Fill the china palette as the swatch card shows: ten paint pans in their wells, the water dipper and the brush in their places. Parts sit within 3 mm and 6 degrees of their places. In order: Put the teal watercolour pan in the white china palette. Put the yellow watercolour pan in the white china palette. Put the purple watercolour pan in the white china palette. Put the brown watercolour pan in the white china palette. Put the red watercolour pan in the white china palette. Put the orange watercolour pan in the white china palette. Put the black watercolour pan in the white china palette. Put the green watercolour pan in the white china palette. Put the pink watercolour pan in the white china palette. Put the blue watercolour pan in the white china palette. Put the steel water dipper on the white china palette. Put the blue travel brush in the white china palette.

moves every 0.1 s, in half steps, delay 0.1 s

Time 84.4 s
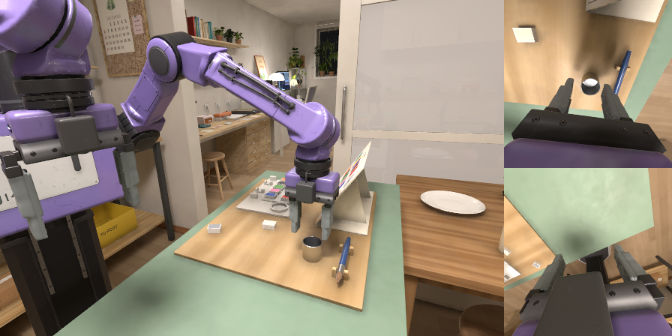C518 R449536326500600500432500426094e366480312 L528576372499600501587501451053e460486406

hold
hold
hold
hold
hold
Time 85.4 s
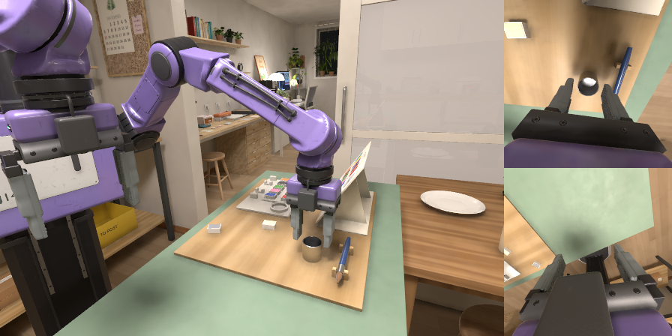C518 R449536326500600500432500426094e366480312 L528580372500600500587500451053e462488406

L500518500
L500512500
Le497504490
L500504500
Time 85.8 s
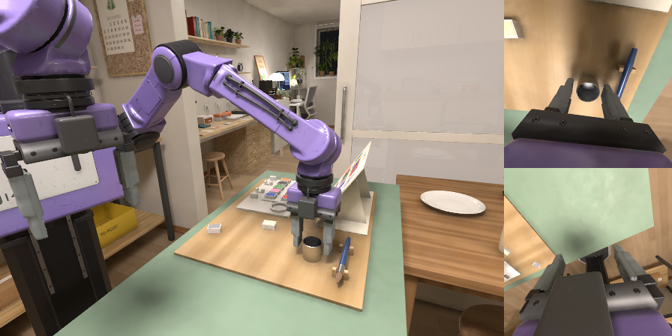C518 R449536326500600500432500426094e366479312 L528583372500600500587500450053e462489405

hold
hold
L500500500500500498493
hold
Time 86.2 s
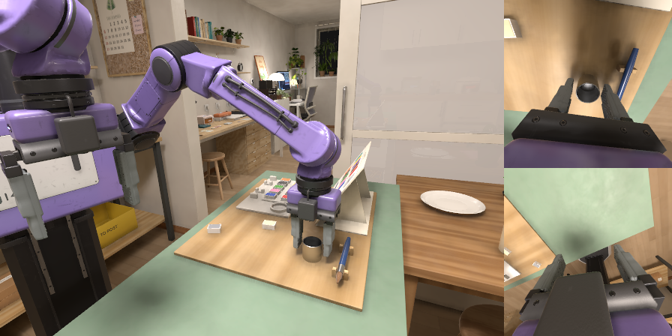C518 R449536326500600500432500426094e366479312 L528584372500600500587500450053e462489404

hold
L500498500500500500493
hold
L500500500500500500493
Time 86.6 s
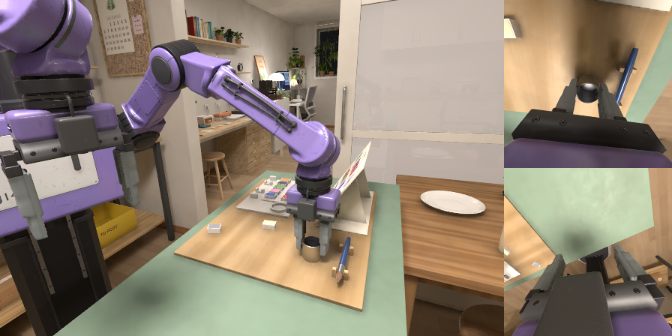C518 R449536326500600500432500426094e366479312 L528584372500600500587500450040e462489404

L500500500
L500500500500500500493
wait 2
L498484500
L499468506
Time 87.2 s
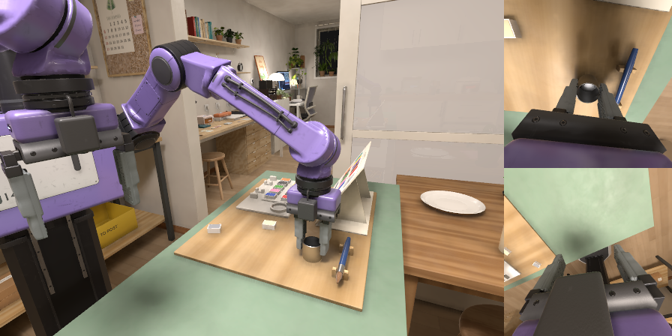C518 R449536326500600500432500426094e366479312 L528583372500600500587500450039e461489404

L493450527500496500500
L486446556500494500500
L477456587500492500500
L471474610500492502500
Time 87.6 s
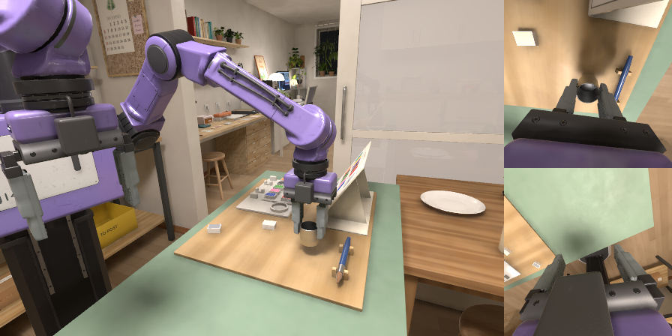C518 R449536326500600500432500426094e366479312 L527575380501600499588499453039e458481409

L468490620502490502500
L469498624502490502500e475456547
L469500624502490500500e475460547
L466500622500492500500e477464549
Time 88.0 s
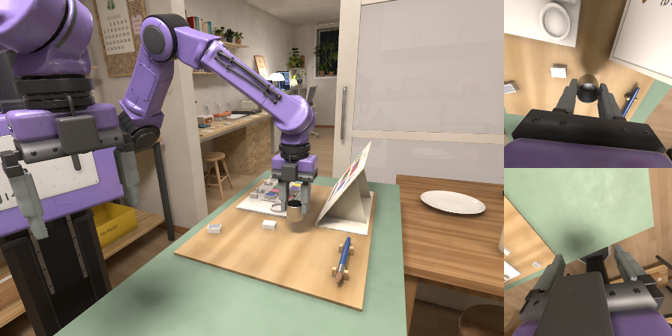C518 R449536326500600500432500426094e366479312 L522574402500600499591499458039e453472419

L468502616500492500500
L471506608500492502500
L479514585502492502500
L486520558
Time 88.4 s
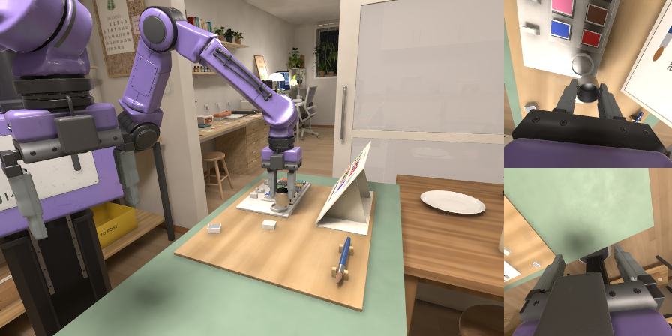C518 R449536326500600500432500426094e366479312 L517575421500600499593500463039e451467427

L493518529
L497512510
hold
hold
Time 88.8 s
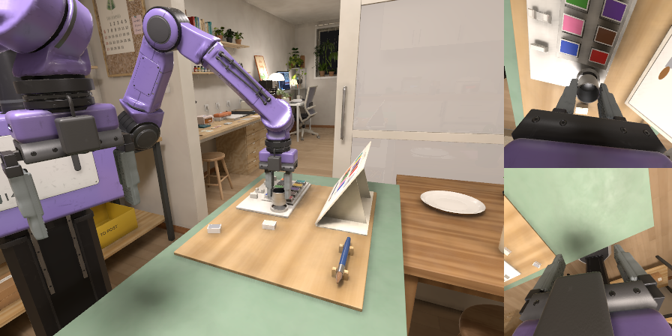C518 R449536326500600500432500426094e366479312 L516577425500600500593500464039e452468428

hold
L500508500
L498516500
L498522500
L498520500
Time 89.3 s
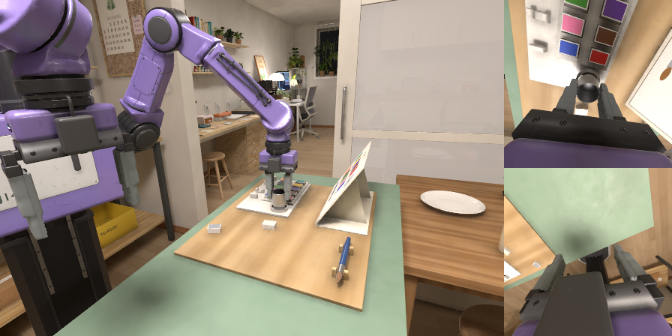C518 R449536326500600500432500426094e366479312 L516579425500600500593500464039e453468428

L500516500
hold
L500504500
L500502500500498500510
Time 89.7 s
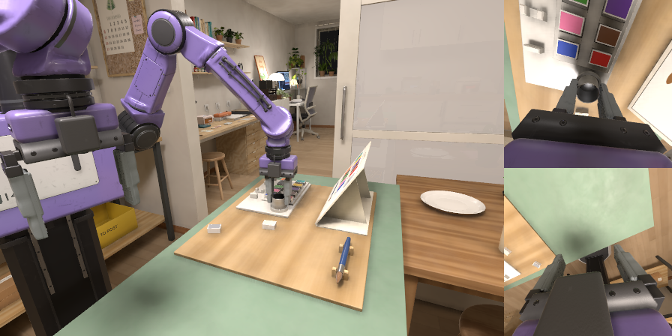C518 R449536326500600500432500426094e366479312 L516582425500600500593500464039e455469428

L500502500500498500509
hold
hold
hold
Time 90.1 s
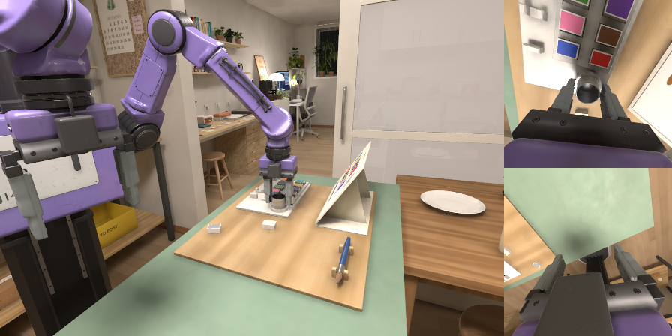C518 R449536326500600500432500426094e366479312 L516582425500600500594500465048e455469428

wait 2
L500482500
L500462496500502500497
L500436480
L502422458500504500497e458482484
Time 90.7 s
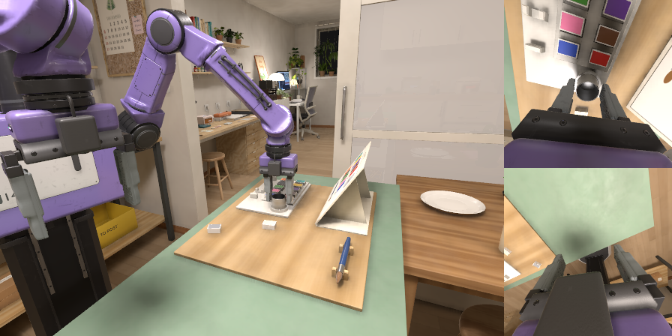C518 R449536326500600500432500426094e366479312 L516578424500600500593500464045e452467429

L516436424e477496468
L534460398500504500495e503516455
L550490380500504500500e529536449
L558506377500504500496e543548445
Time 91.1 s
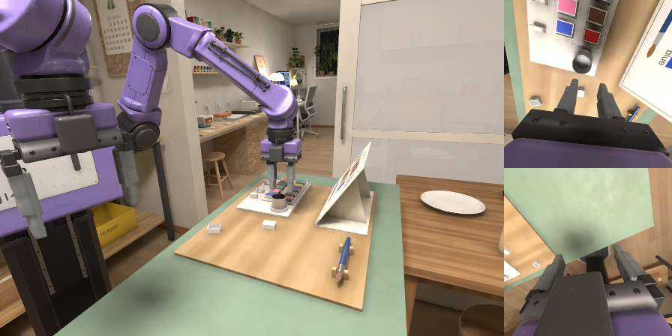C518 R449536326500600500432500426094e366479312 L519568411500600500593500462037e450469422

L562514377498504500500e551560446
L562516379498504500497e553568448
L564520381498504500500
L564522383500504498497
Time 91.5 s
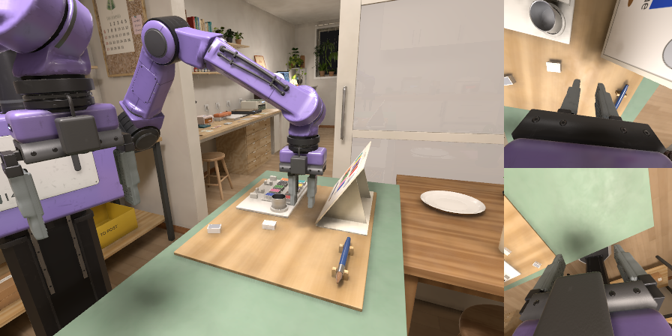C518 R449536326500600500432500426094e366480312 L529570389500600500592500460030e459481412

L565530389500504498500
L560536399498504498500
L545542425498504500500
L529542455
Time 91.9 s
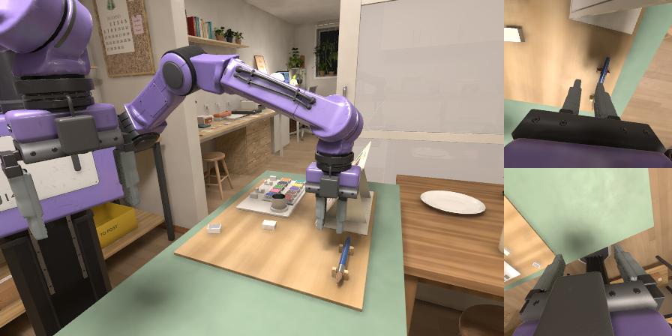C518 R449536326500600500432500426094e366480312 L540575369500600500590500457027e469499405

L516532480
L507518493
L502506498
hold
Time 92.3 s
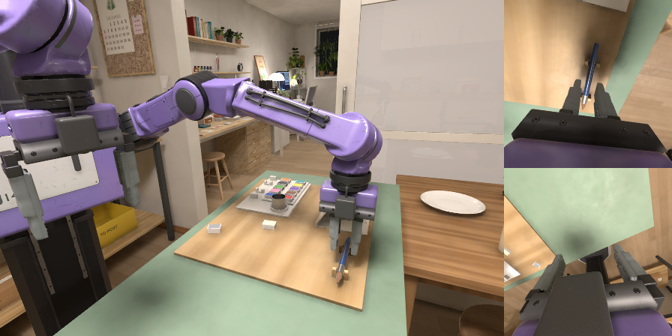C518 R449536326500600500432500426094e366480312 L543580365499600500590501457027e472505405

hold
L500512500500502498500
L500524498
L500530498
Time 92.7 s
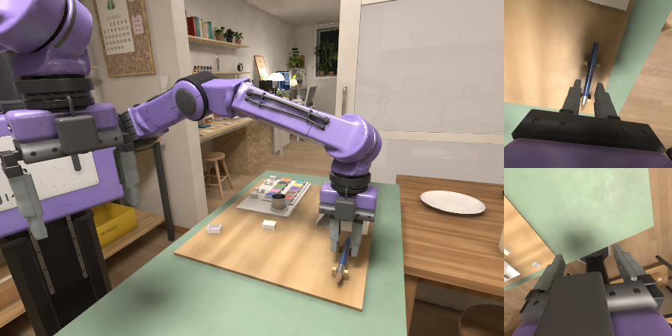C518 R449536326500600500432500426094e366480312 L543582365500600500590500456027e471506404

L500528498
L500520500
L500512500
L500506500
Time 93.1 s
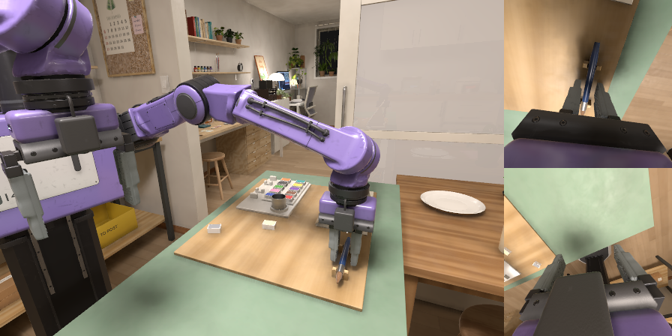C518 R449536326500600500432500426094e366480312 L543586365500600500590500456027e472508404

hold
hold
L500500500500500500493
hold
